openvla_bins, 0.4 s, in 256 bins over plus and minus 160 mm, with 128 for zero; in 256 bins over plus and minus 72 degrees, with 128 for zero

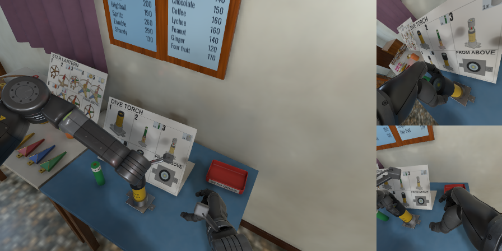R 12 230 621, -64 22 74, 56 -53 64, 41, tips 15 8 124, 15 85 126, 6 43 74, -10 40 66, -21 39 59. L -181 181 750, -7 74 67, 38 64 -67, 51, tips 14 -14 124, 24 -79 126, 7 -80 125, -10 -41 57, -22 -41 52. Base. Camera 819, 7 -74 -67

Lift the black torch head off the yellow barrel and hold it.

128 128 128 128 128 128 109 128 128 128 128 128 128 128 128 128 128 128 128 128 128 128 128 127 127 132 88 92 95 129 128 128 128 128 128 128 128 128 128 127 127 128 127 127 128 128 128
